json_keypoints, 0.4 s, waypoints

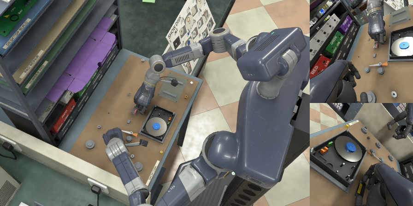R 469 -56 886, 9 0 -100, -2 100 0, 21, tips 17 21 107, 17 70 108, 6 43 74, -10 40 66, -22 39 60. L 468 198 984, 0 0 -100, -64 77 0, 21, tips 17 -21 107, 17 -72 108, 6 -44 74, -10 -41 66, -22 -39 59. Base. Camera 129 654 2359, 18 -45 -88, -91 -42 3
{"right": {"points": [458.2, -56.5, 1005.9, 469.2, -76.6, 886.3, 468.4, -35.6, 886.4], "thumb": [16.6, 20.9, 106.7], "index": [16.8, 70.3, 108.2], "middle": [6.1, 43.4, 73.8], "ring": [-10.3, 40.1, 66.0], "little": [-21.7, 38.9, 59.6]}, "left": {"points": [468.7, 197.6, 1104.4, 455.3, 213.9, 984.5, 481.6, 182.3, 984.3], "thumb": [17.0, -21.5, 106.7], "index": [16.6, -71.5, 108.0], "middle": [6.2, -43.6, 73.9], "ring": [-9.6, -40.7, 66.2], "little": [-21.5, -39.0, 59.4]}, "base": [0.0, 0.0, 0.000]}

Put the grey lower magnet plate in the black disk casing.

{"right": {"points": [458.4, -56.6, 1005.5, 469.2, -69.2, 886.0, 468.7, -43.4, 886.0], "thumb": [16.5, 23.5, 105.7], "index": [18.0, 64.5, 105.8], "middle": [6.1, 43.4, 70.8], "ring": [-10.3, 40.1, 63.0], "little": [-20.7, 38.9, 56.6]}, "left": {"points": [469.0, 197.6, 1104.2, 455.5, 213.9, 984.3, 481.9, 182.2, 984.1], "thumb": [17.0, -22.0, 106.7], "index": [16.2, -71.5, 108.0], "middle": [6.2, -43.7, 73.8], "little": [-21.4, -39.0, 59.4]}, "base": [0.0, 0.2, 0.000]}
